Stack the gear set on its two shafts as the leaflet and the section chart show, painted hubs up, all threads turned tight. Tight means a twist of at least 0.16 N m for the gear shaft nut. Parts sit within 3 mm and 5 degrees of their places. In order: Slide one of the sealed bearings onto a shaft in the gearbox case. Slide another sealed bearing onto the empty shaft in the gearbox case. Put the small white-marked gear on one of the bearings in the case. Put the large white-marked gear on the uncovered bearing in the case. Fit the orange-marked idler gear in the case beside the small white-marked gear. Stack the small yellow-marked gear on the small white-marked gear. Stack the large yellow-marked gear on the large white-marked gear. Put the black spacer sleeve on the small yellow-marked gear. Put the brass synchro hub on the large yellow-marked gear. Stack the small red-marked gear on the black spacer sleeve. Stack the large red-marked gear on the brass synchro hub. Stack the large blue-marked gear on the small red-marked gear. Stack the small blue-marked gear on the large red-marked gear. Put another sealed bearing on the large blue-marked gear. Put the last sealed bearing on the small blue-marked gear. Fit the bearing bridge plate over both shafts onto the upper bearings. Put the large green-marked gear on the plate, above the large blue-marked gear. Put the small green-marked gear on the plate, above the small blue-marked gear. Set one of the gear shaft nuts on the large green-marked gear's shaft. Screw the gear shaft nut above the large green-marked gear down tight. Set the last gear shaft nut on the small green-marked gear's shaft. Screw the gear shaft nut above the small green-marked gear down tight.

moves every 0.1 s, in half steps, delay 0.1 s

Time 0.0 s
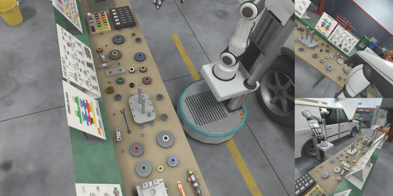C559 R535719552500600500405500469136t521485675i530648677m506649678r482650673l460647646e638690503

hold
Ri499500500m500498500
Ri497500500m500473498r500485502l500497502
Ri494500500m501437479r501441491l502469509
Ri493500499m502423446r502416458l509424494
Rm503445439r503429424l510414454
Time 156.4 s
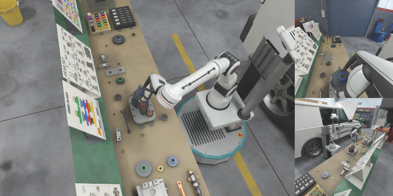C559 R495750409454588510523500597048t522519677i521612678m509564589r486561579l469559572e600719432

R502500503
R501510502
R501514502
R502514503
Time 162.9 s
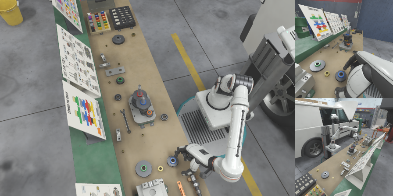C559 R543793327456588485468500595049t522518677i522614678m509562606r486557594l470555585e615727405

R473534534t500502500i500498500m499500500r499500500l501500500
R474546535497500500500
R481550528
R490542516500500500500
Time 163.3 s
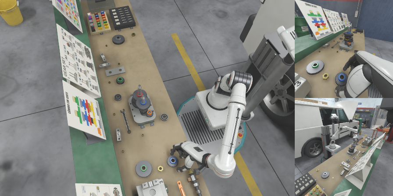C559 R538801333456588485468500595044t521521677i522612678m508562605r486557594l470555585e613725409

R495532509m501500500
R498522504
hold
R502504503
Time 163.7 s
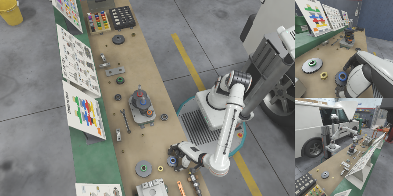C559 R536808335455588484468500595045t522521677i522612678m509562605r485557594l470555585e613725409

Ri499501500
Rt498499500
Rt498503500i499498500
Rt499509500i500492500
Rt499513500i500488500
Rt499512500i500488500
Rt499503499i500497499l500500499
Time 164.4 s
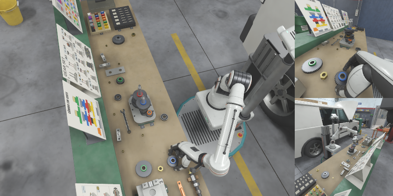C559 R536808335455588484468500595036t523527677i522606678m509562605r485557594l470555585e613725409

Rt499510498i501490498m500500496r500501496l500500497
Rt500518496i502483496m500499495r501500496l501500496
Rt500520496i502481496r501500496l501501496
Rt500521496i502480496m500500495r500500496l501501496
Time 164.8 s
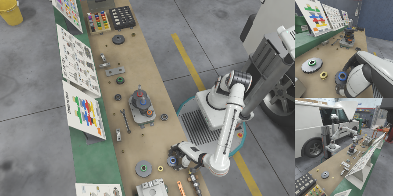C559 R536809335455588484468500595033t523529677i522604678m509562601r486557591l470556582e613725409

R500500503m500500495r500500496l501501496
R500498503r500500496
R501484502m500500496r500501496l500501497
R502468506m500500496r500501496l500501497
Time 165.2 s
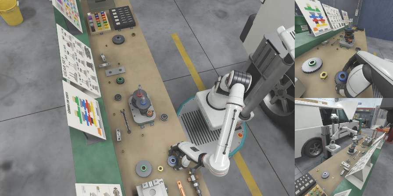C559 R536808335456588485468500595033t523529677i522604677m509561596r486557586l470557577e613725409

R509444518500498500500
R513428533500496500500m500501496r499501497l500501497
R505420555498490501500
R494422576500484500500
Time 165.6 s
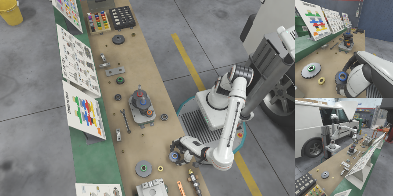C559 R538796340456588483465501594033t522529677i522604677m509562591r486558582l469558574e615722415

R482424588501478502500m500502498r500502498l500501499
R477428587501476502500
R474430589501474502500
R472432591501472502500t502521496r499502499
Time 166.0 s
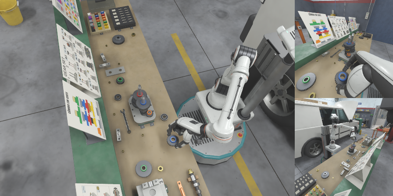C559 R534781358460588475449501586034t522529677i522604677m509564589r486560580l469560572e621713438

R471432589503470500500
R468432589503468500500
R464436590500468500500
R459438591498466501500
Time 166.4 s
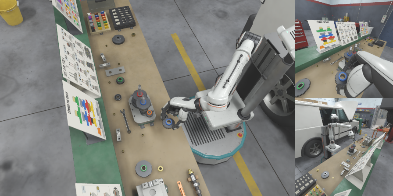C559 R528767377468589467429501570034t522529677i522604677m509564589r485561579l469560572e632712461

R457442587500468503500
R454446587501470502500
R449452584501472502500
R443456580501472504500
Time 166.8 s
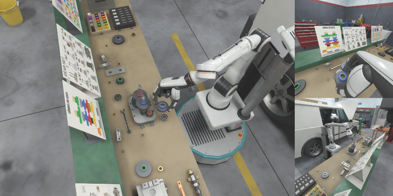C559 R519755396478589459413502550034t522529677i522604677m509564589r485561579l469560572e647715469

R437464578501474504500
R427474578500478503500
R421482575500480503500
R423488571500482503500
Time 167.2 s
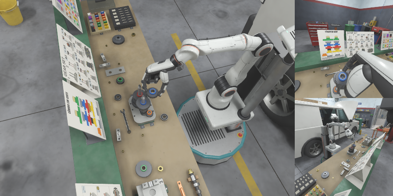C559 R505749412487589455405501531034t522529677i522604677m509564589r485561579l469560572e647714460

R431494562500488503500t503521496
R443500550500494503500
R460506537
R477510523
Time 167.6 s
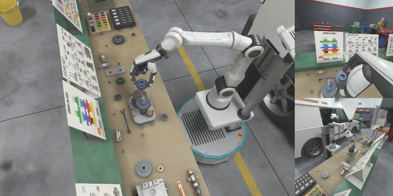C559 R492749425491589454403501522034t523529677i522604677m509564589r485561579l469560572e634712454

R490508510
hold
hold
hold
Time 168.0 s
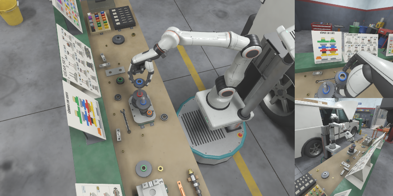C559 R490750427490588454403500523034t523529677i522604677m509564589r485561579l469560572e632712454

hold
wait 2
R502498499
hold
hold
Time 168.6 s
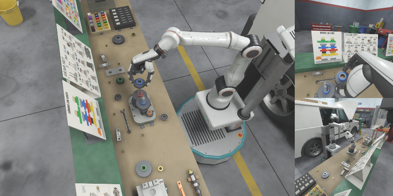C559 R490751427489588455403500523034t523529677i522604677m509564589r485561579l469560572e632712454

hold
R503504500
R502512499
R502514499498500501500
R501514502
